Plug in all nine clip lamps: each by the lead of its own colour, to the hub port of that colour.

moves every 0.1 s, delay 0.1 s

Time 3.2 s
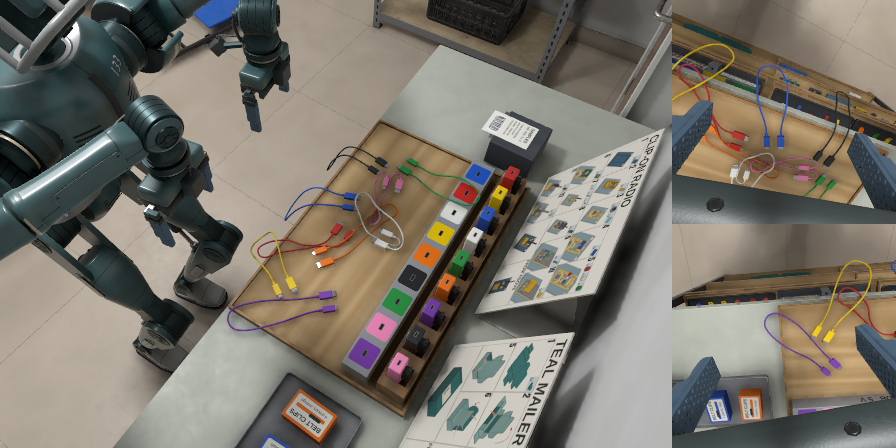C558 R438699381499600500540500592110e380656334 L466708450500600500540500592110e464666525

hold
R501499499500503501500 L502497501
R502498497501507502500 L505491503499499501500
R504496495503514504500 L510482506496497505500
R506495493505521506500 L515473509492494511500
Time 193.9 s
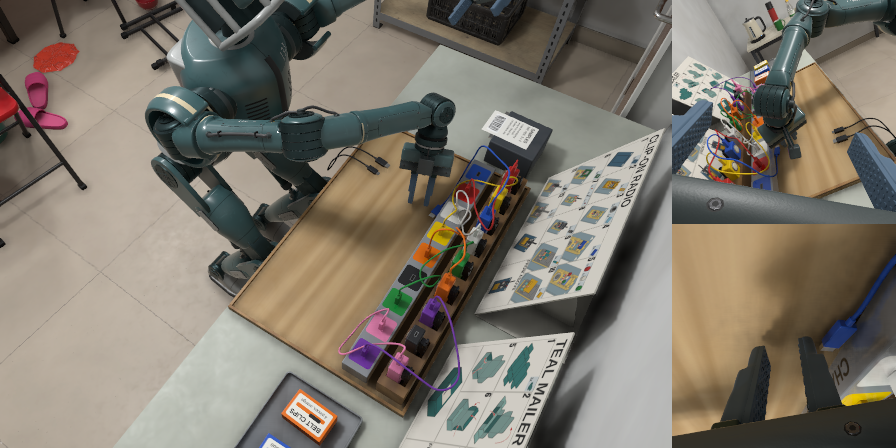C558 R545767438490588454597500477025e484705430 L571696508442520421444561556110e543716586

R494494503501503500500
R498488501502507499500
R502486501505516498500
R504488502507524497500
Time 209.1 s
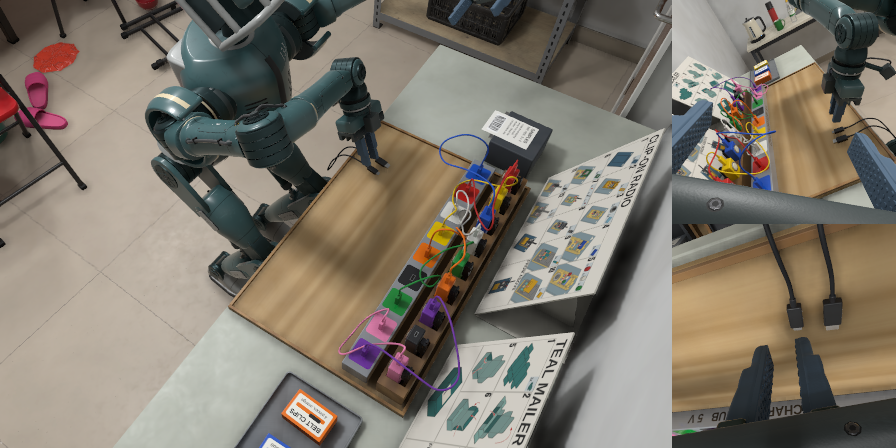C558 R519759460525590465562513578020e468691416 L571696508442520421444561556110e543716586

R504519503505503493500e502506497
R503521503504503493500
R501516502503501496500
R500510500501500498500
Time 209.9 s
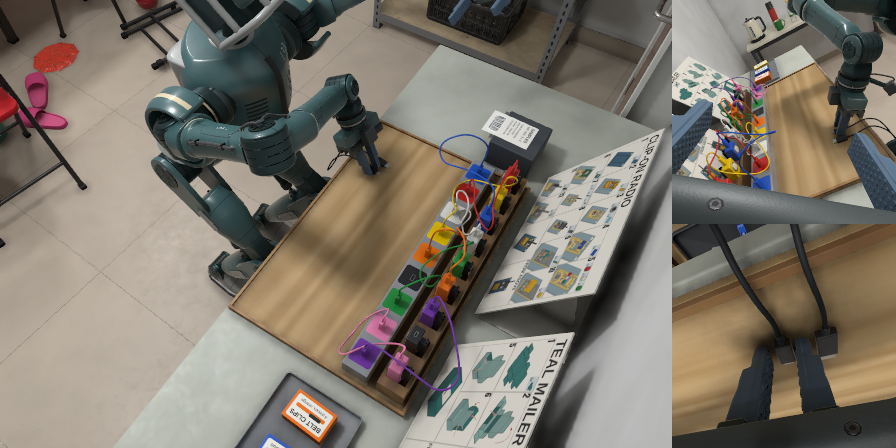C558 R520769462534589470566500576020e469695414 L571696508442520421444561556110e543716586

hold
hold
hold
R501500500
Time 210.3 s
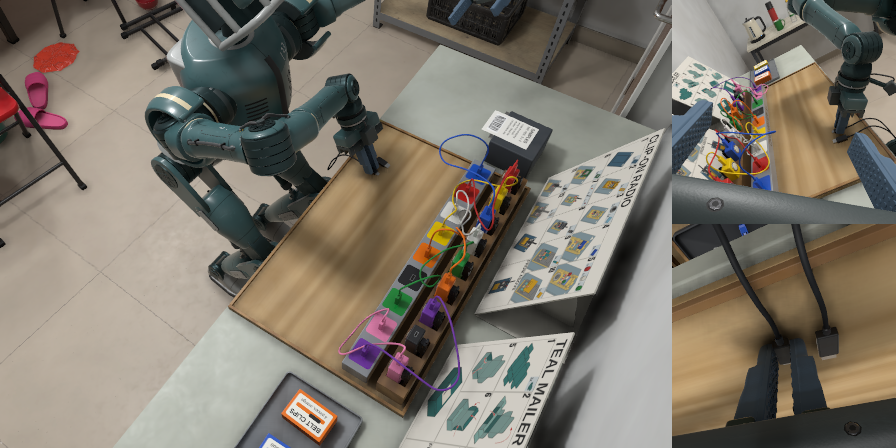C558 R520769462534589470566500575012e470695414 L571696508442520421444561556110e543716586

R501495500
R499486499501501500500
R493475490503507502500
R486469479505513505500
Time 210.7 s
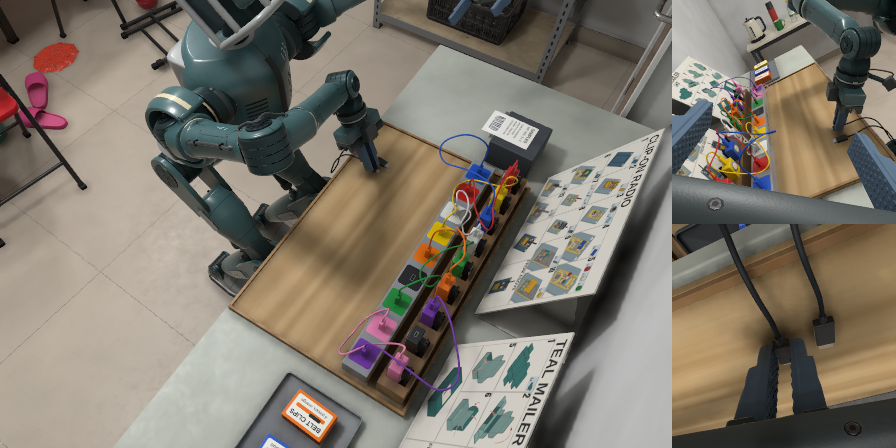C558 R520765461533590471567500574012e468694414 L571696508442520421444561556110e543716586

R478469468508520507500
R473472460511526508500
R471476459513528507500e461499472
R472478460513529506500e459501474
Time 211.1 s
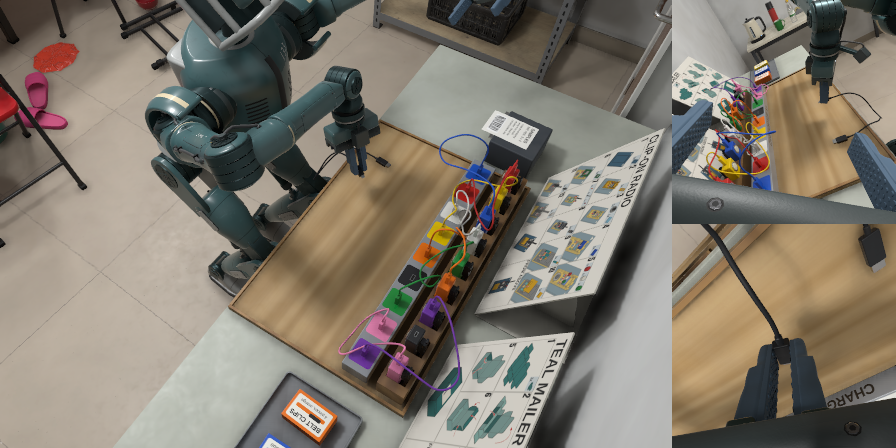C558 R509750444512597478590499543012e451691400 L571696508442520421444561556110e543716586

R473480463514529505500e461506476
R475482465515529504500e461509478
R477483466515529502500e460511481
R480484467515529500500e460512484
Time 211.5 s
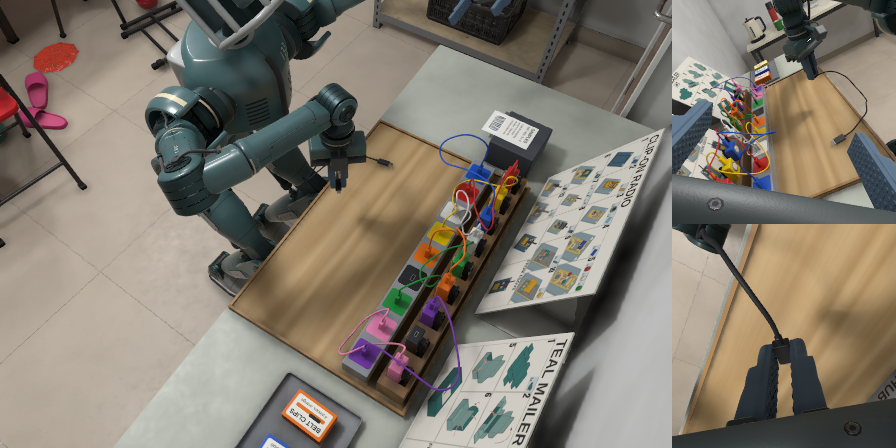C558 R498742428501600498600499499012e433695390 L571696508442520421444561556110e543716586

R482484467515529498500
R484483467514529496500
R487484466513529495500
R490484465513529493500
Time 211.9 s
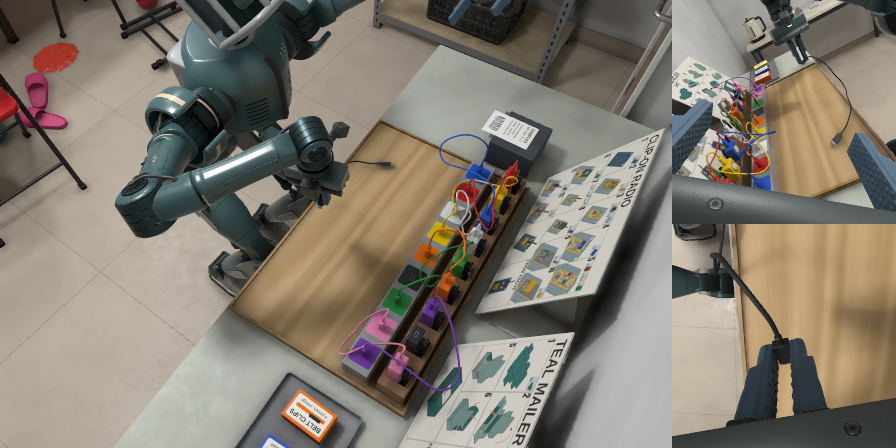C558 R492735415508598517592500460012e420700385 L571696508442520421444561556110e543716586

R495484463512529491500
R498484462511529490500
R503485461510529489500
R508486459508529488500e481509501
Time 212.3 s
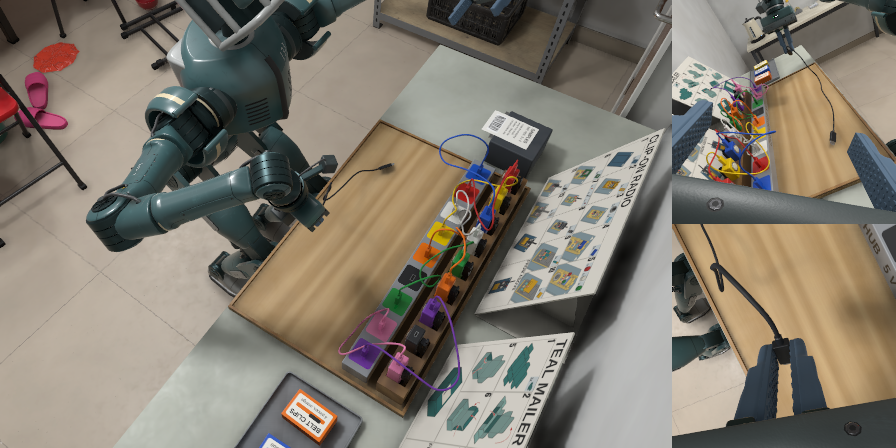C558 R490728398531591527565500424012e405708383 L571696508442520421444561556110e543716586

R515488458507529487500e486506501
R522489458505529486500e492505500
R529492460503529485500e499504499
R534494461502529485500e503501499
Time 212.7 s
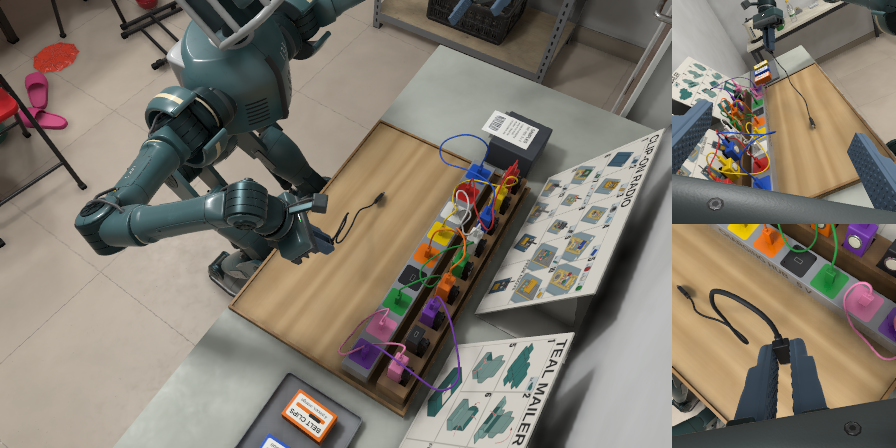C558 R499722380558580515525500403012e399711383 L571696508442520421444561556110e543716586

R540496463500529485500
R544498464498529485500
R547501463496529485500
R547505463495528485500e529489500
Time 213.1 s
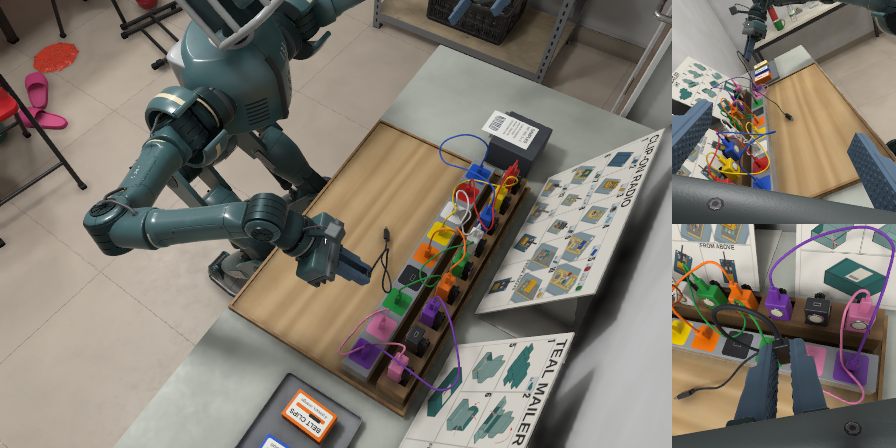C558 R519721361576562480475500403012e406710382 L571696508442520421444561556110e543716586

R544515466495525487500
R538525471494520490500
R525533482496511495500
R513534493498503498500
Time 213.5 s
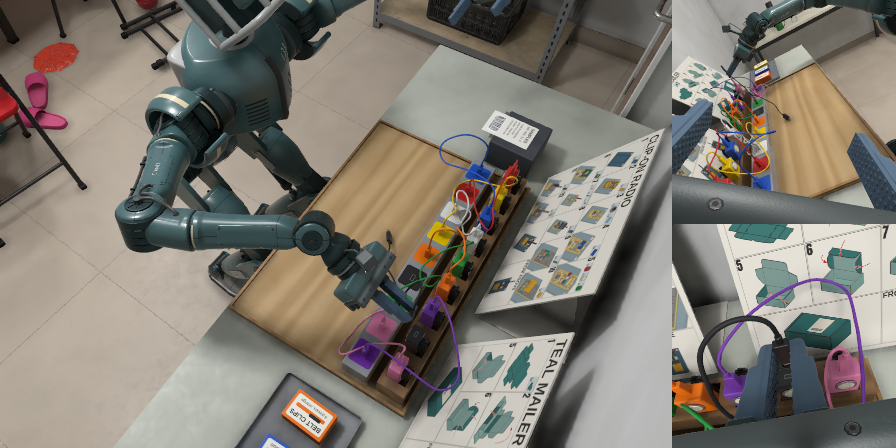C558 R535731348575549455448500415012e419709382 L571696508442520421444561556110e543716586

R505527499
R502517501
R501508501
R501502500
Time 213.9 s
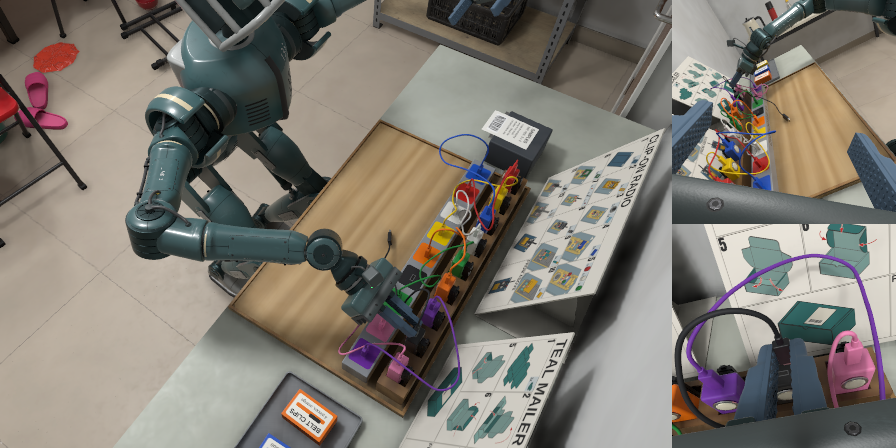C558 R537739348575548454448500415012e420712381 L571696508442520421444561556110e543716586

hold
hold
hold
hold
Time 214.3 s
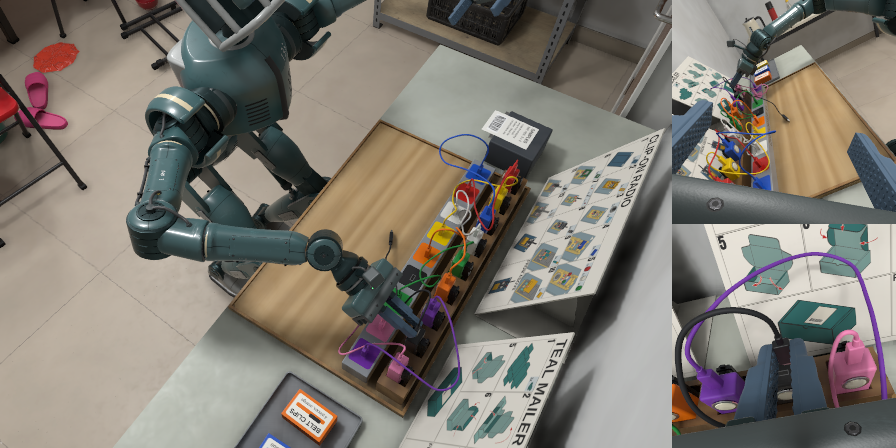C558 R537739348575548454448500415012e420712381 L571696508442520421444561556110e544716586

hold
R499496499500501500500e500495501
R499492498
hold
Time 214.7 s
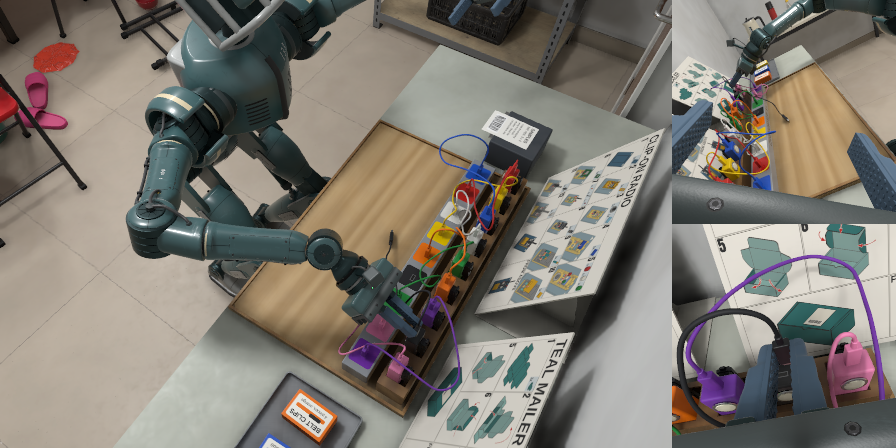C558 R537737348575548454447500415012e420710382 L571696508442520421444561556110e544716586

hold
hold
hold
R502500503
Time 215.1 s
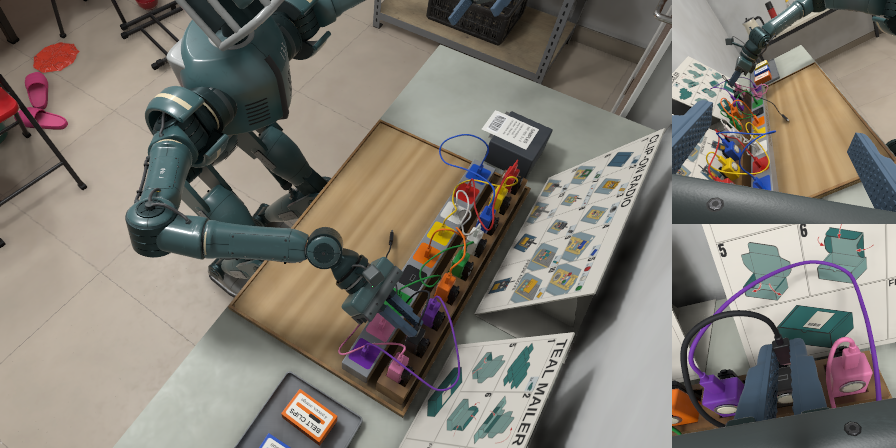C558 R537737348574548454447500415012e420710382 L571696508442520421444561556110e543716586

R503500505
R502500504
R501500501
hold
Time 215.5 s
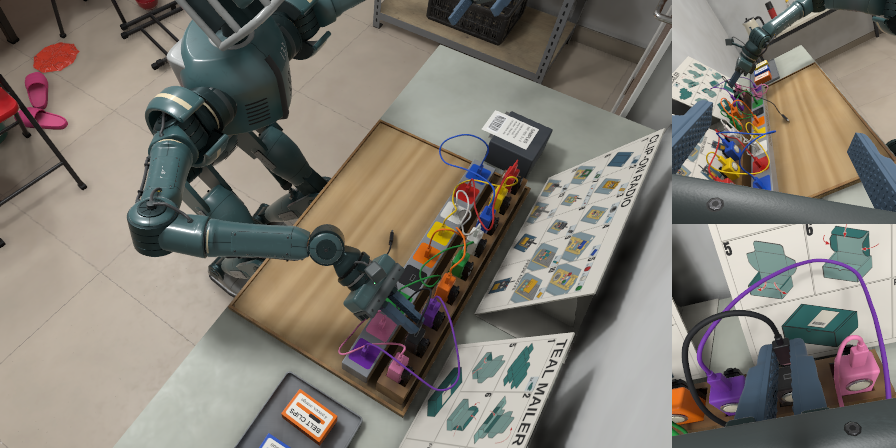C558 R537737349574548454447500415012e421710382 L571696508442520421444561556110e543716586

hold
R500507502
R500514503501500499500
R500513501
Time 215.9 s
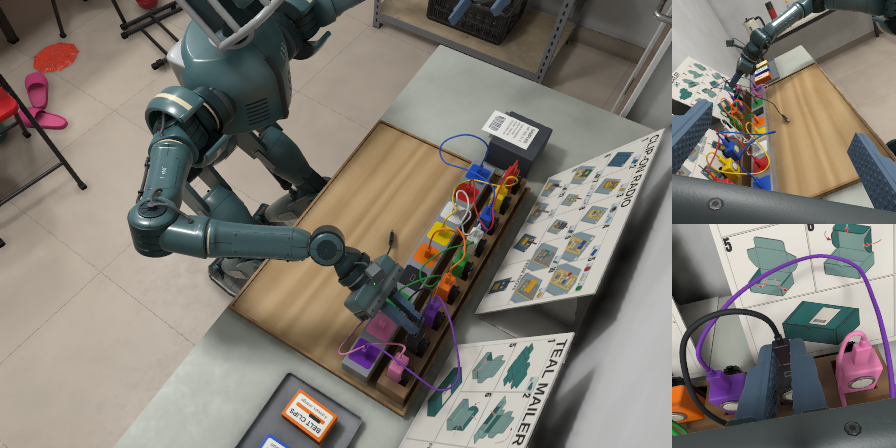C558 R537740350575548454447501415012e421711381 L571696508442520421444561556110e543716586

R500508500
R500506501
R500507500
R500512500
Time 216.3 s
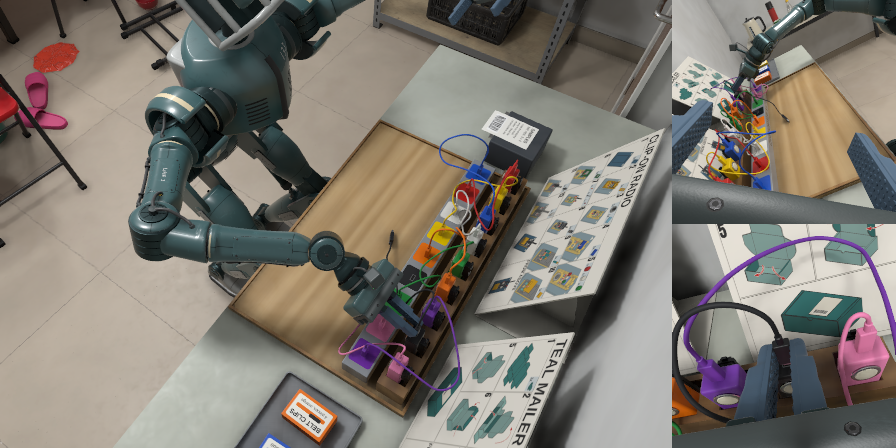C558 R538743350575547454447501415012e421713381 L571696508442520421444561556110e543716586

R500519500
R500523500
R500522499
R500516499e503498501
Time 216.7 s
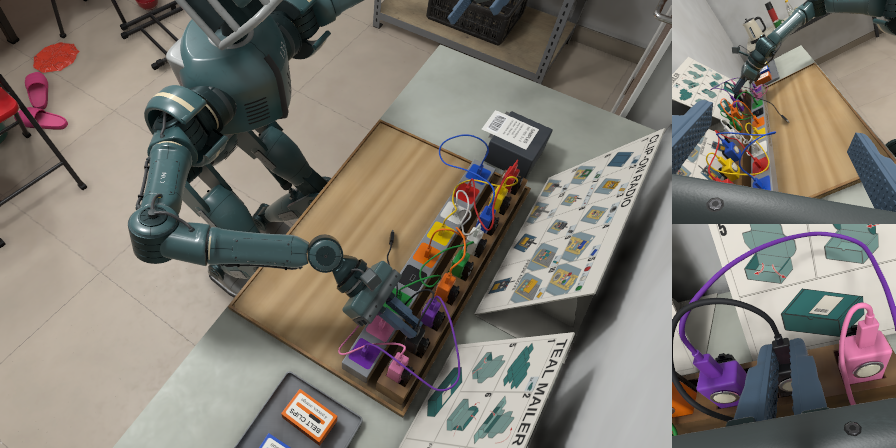C558 R537744350577544453447501415012e420715380 L571696508442520421444561556110e543716586

R500508499e503493502
R500503499
R500500500
R500499500
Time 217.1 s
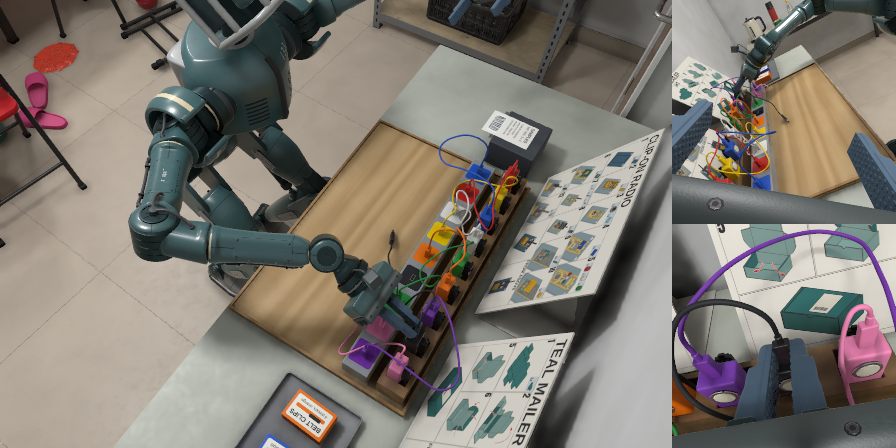C558 R537744350575547454447501415012e421713381 L571696508442520421444561556110e543716586

hold
hold
hold
hold
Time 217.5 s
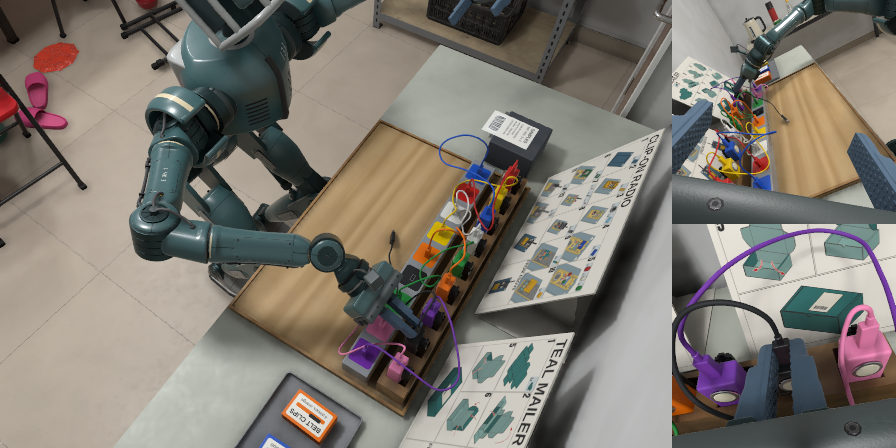C558 R537744350575548454447501415012e421713381 L571696508442520421444561556110e544716586

hold
R500499500
hold
R500499500
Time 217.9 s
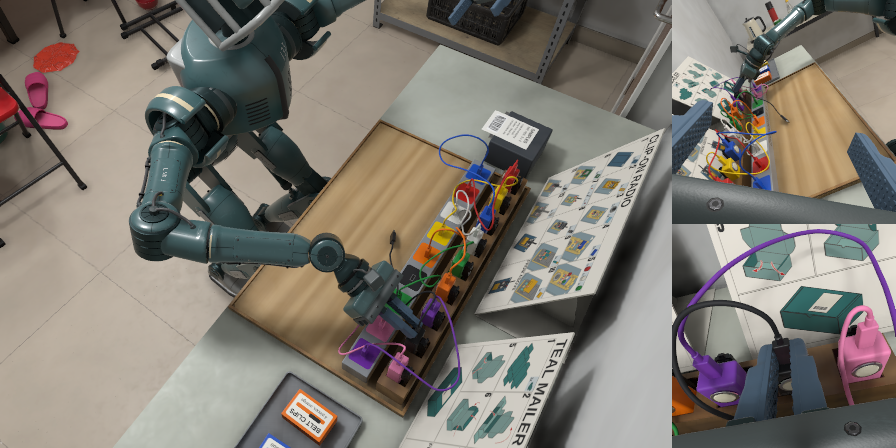C558 R537744350575548454447501415012e421713381 L571696508442520421444561556110e543716586

hold
hold
hold
hold
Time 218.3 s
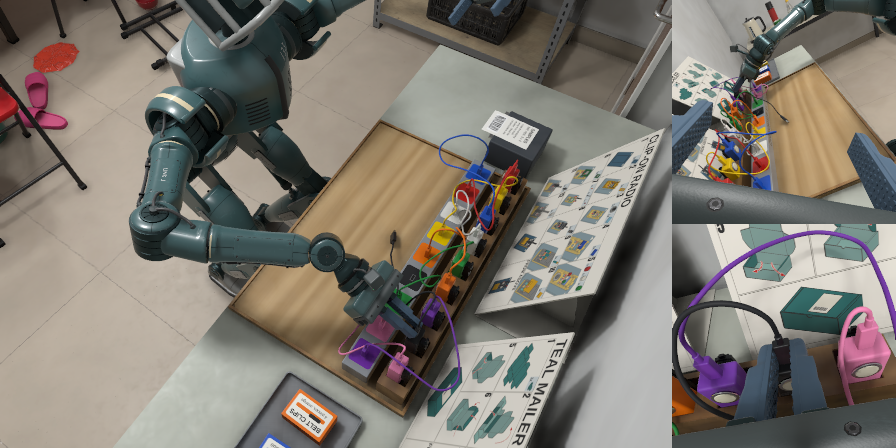C558 R537744350575548454447501415012e421713381 L571696508442520421444561556110e544716586

hold
hold
hold
hold
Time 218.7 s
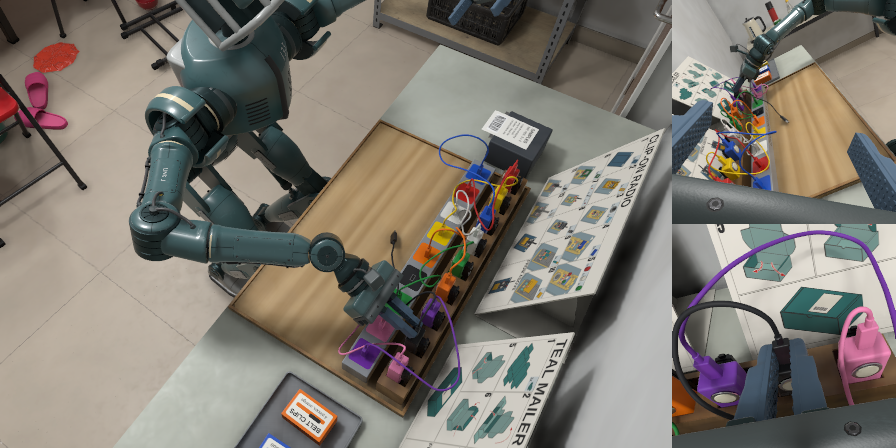C558 R537744350575548454447501415012e421713381 L571696508442520421444561556110e543716586

hold
hold
hold
hold
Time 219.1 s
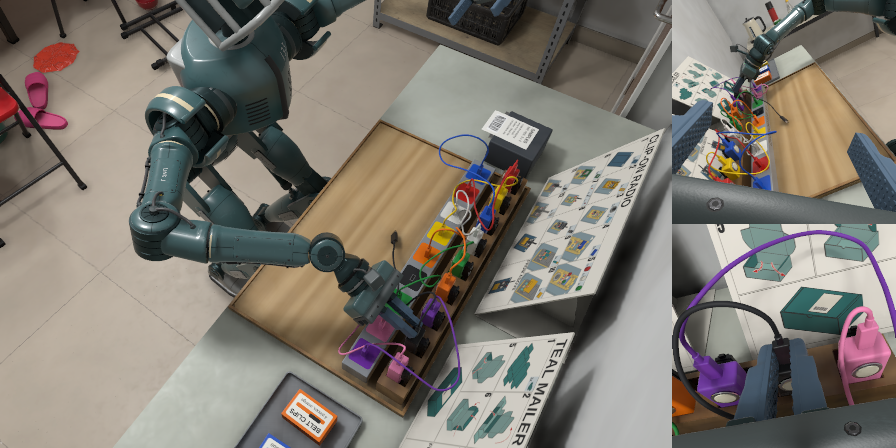C558 R537744350575548454447501415012e421713381 L571696508442520421444561556110e543716586

hold
hold
hold
hold
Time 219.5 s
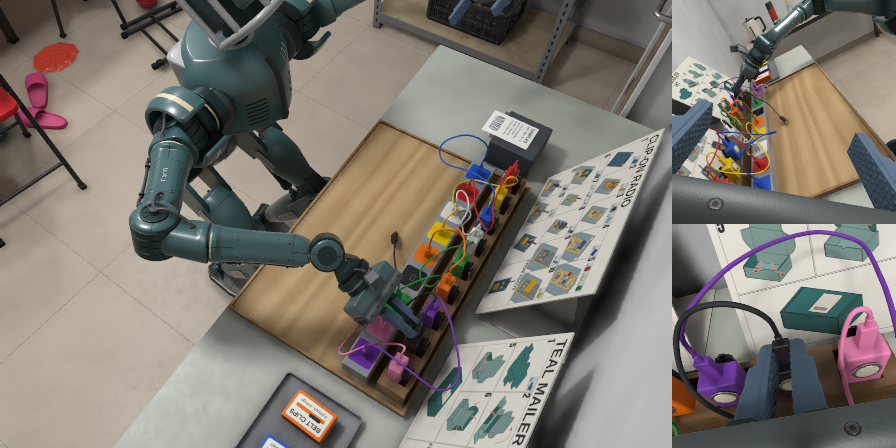C558 R537744350575548454447501415012e421713381 L571696508442520421444561556110e543716586

hold
hold
hold
hold
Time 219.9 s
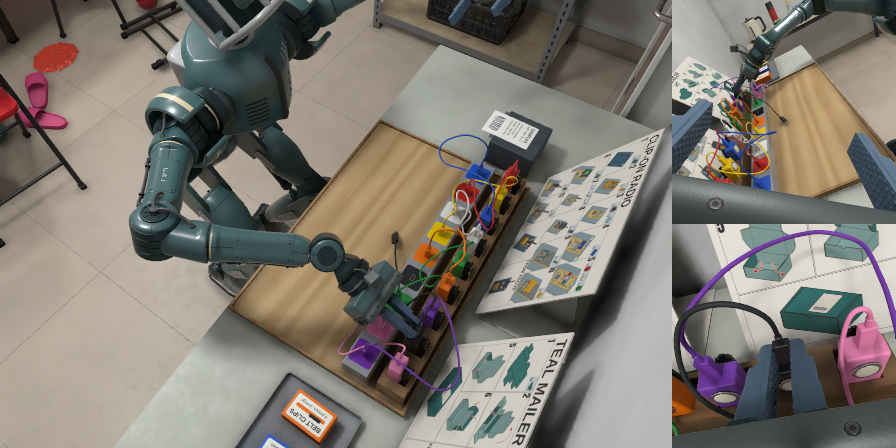C558 R537744350575548454447501415012e421713381 L571696508442520421444561556110e543716586

hold
hold
hold
hold
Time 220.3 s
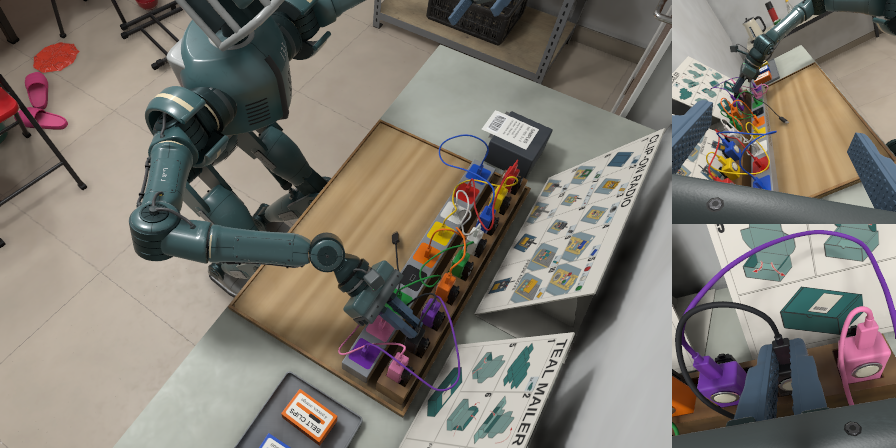C558 R537744350575548454447501415012e421713381 L571696508442520421444561556110e543716586

hold
hold
hold
hold
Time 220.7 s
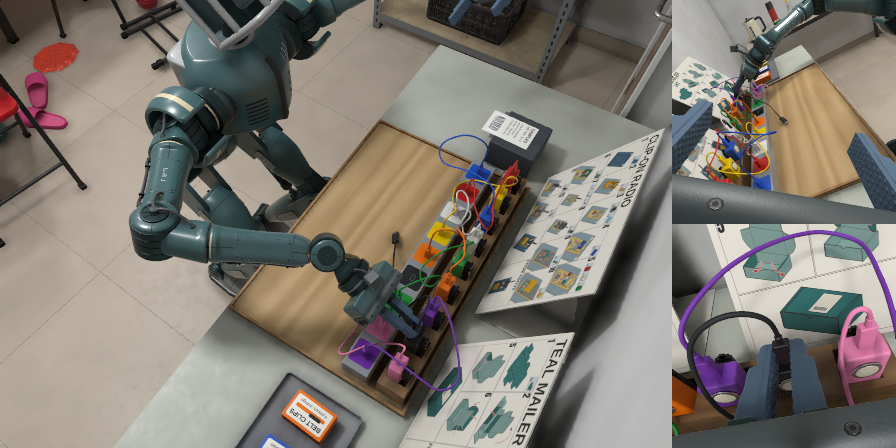C558 R537744350575548454447501415012e421713381 L571696508442520421444561556110e543716586

hold
hold
hold
hold
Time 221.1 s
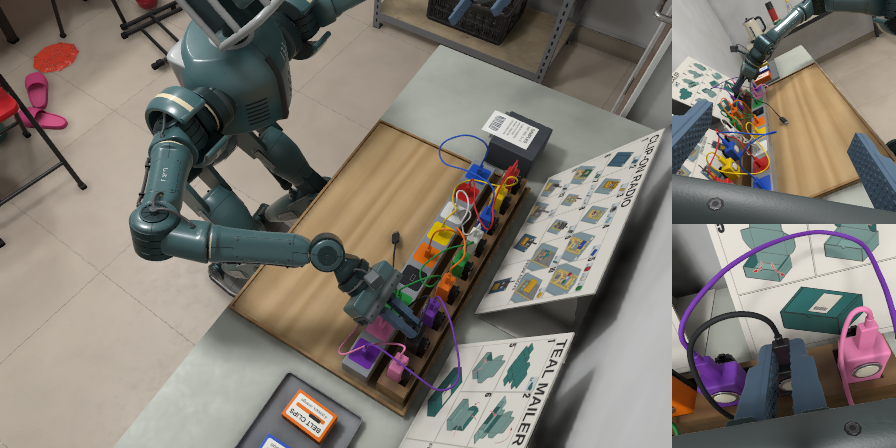C558 R537744350575548454447501415012e421713381 L571696508442520421444561556110e543716586

R500500500500500500523
hold
hold
hold
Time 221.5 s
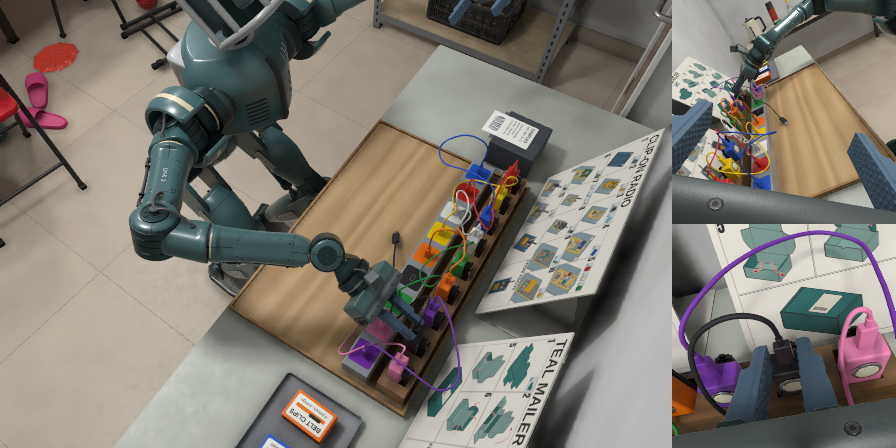C558 R537744350575548454447501415030e421713381 L571696508442520421444561556110e543716586

hold
hold
R496498502
R490495506
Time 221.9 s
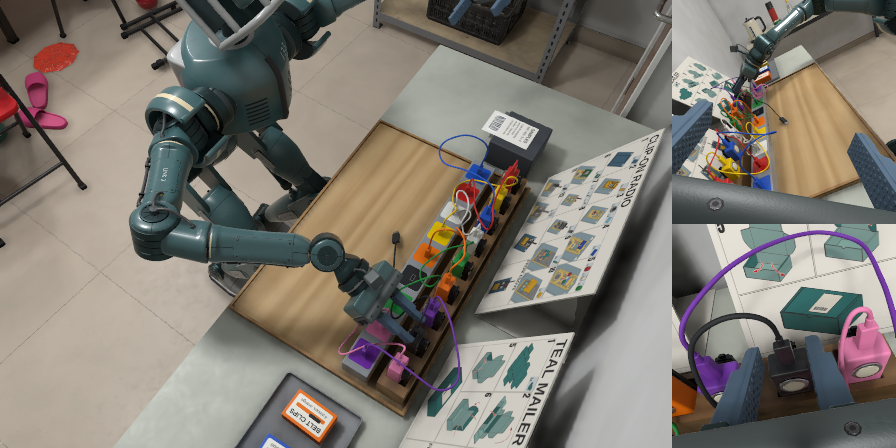C558 R537744350575548454447501415035e421713381 L571696508442520421444561556110e543716586

R480489513
R468483521
R463476527502503503500e468496503
R467470530507511509500e488482506
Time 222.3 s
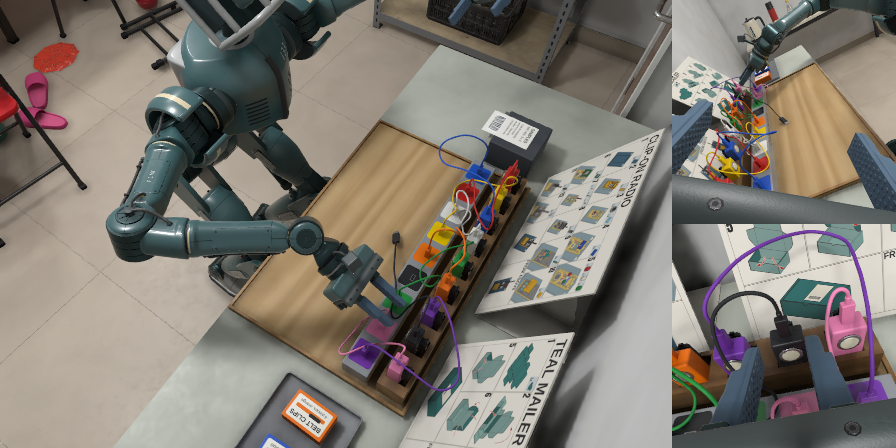C558 R526738357574549454446501416035e411713381 L571696508442520421444561556110e544716586

R480471533512517514500e516466510
R499478537515520516500
R512487539517523516500
R517495541519523515500
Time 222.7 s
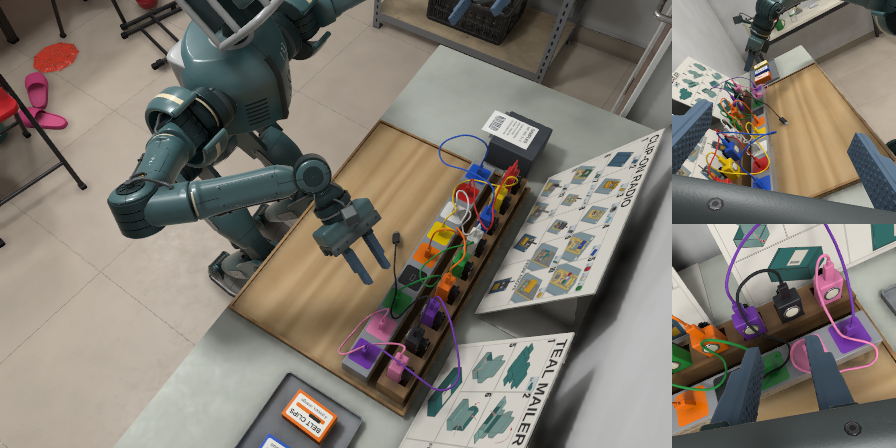C558 R521727374544574449423502436035e423697387 L571696508442520421444561556110e543716586

R517500541520523513500
R517503541521523511500
R517505542522522509500
R518507543522522507500
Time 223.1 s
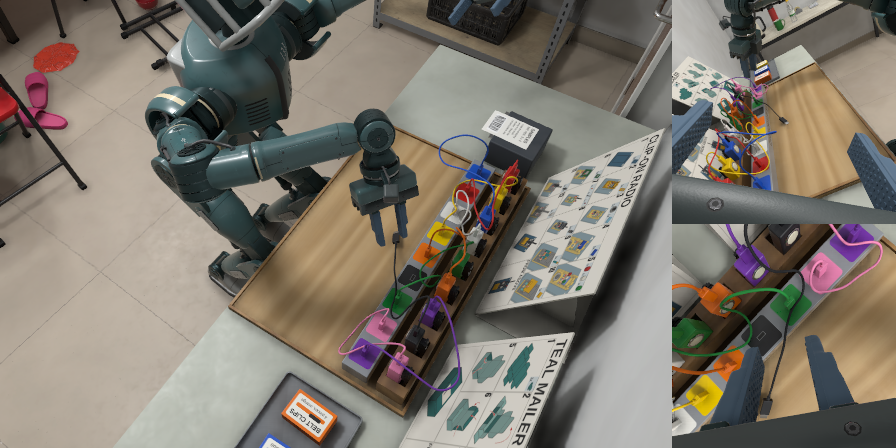C558 R528728392513593466405501467035e447691399 L571696508442520421444561556110e543716586

R519512542523522505500
R519523540523522503500
R515535533521520501500e519518502
R510547521518517500500e506522491
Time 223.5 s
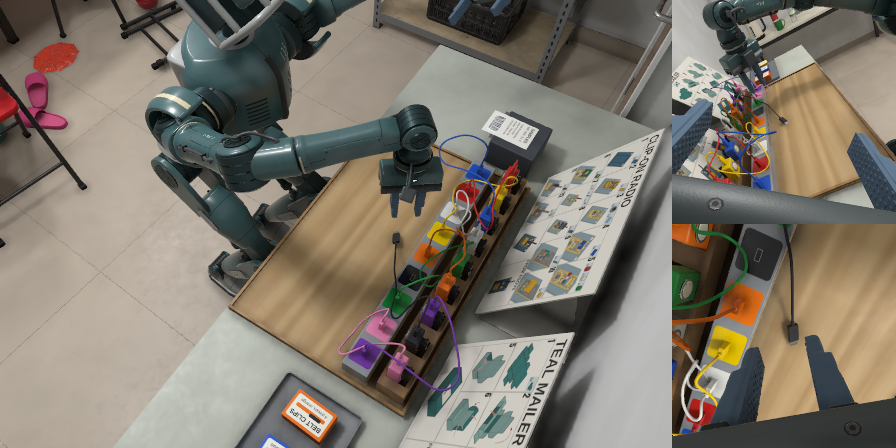C558 R535738410500600497400500501035e461696405 L571696508442520421444561556110e543716586

R505550510512512499500
R502545503506505499500
R500533501
R500521500
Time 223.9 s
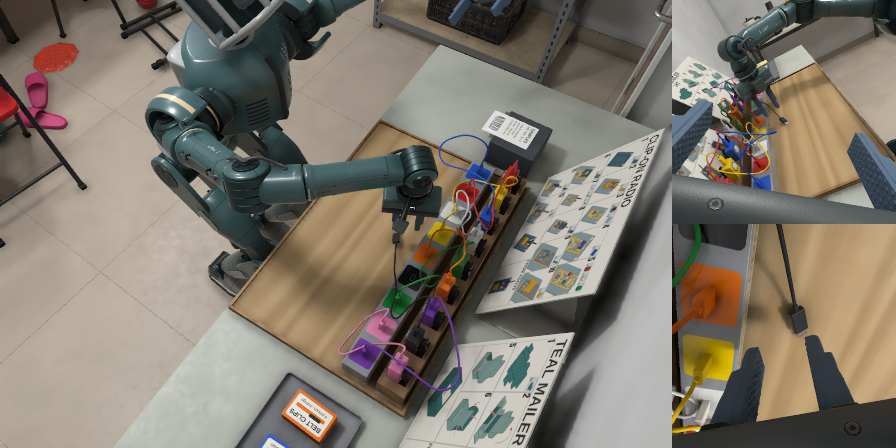C558 R537757413501600509401500512035e461705399 L571696508442520421444561556110e543716586

R500512500
hold
hold
hold
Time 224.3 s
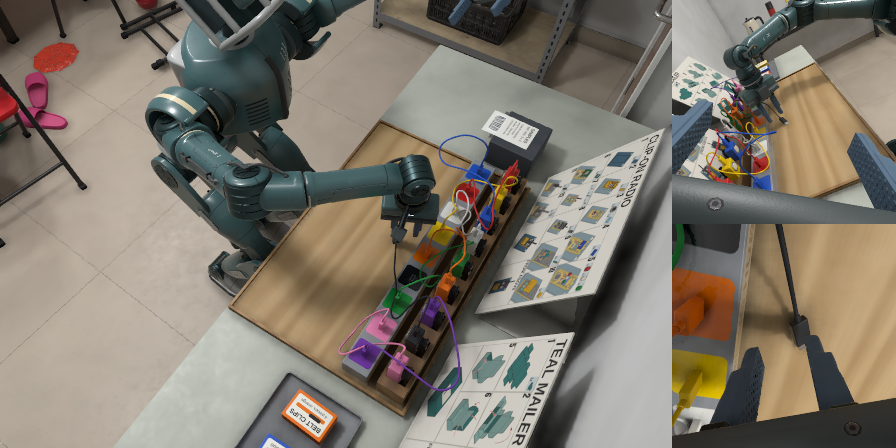C558 R537760413501600509401500511035e461707399 L571696508442520421444561556110e543716586

R495503500501500500488
R490507501502500500500
R490514502503500500500
R494519502503499500500
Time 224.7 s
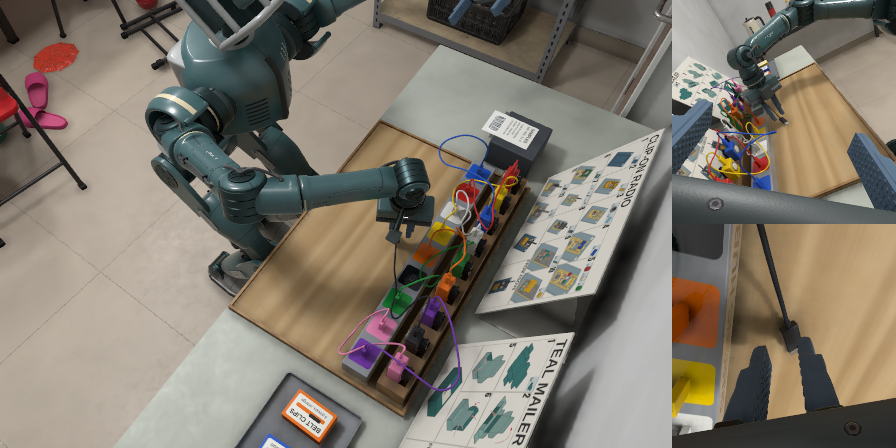C558 R533763414501599512401500511023e458708396 L571696508442520421444561556110e543716586

R497516501502499500500
R499510500
R500505500
hold
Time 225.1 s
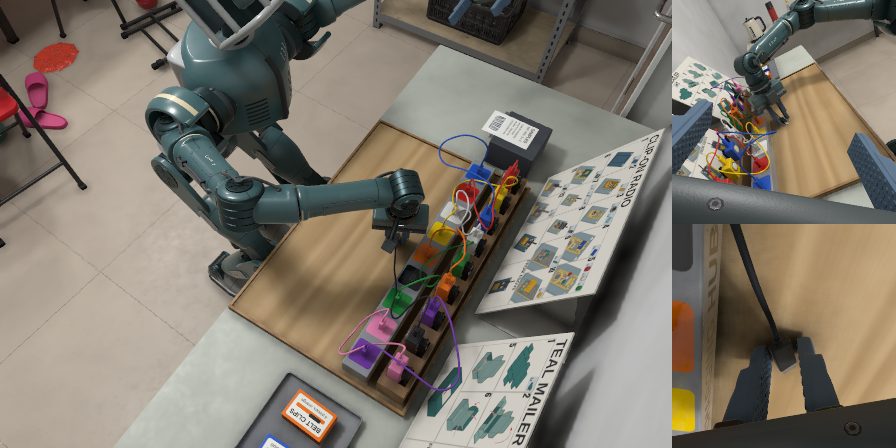C558 R533768414501599513401500510023e457711394 L571696508442520421444561556110e543716586

hold
hold
R500499500500500500477
hold
hold
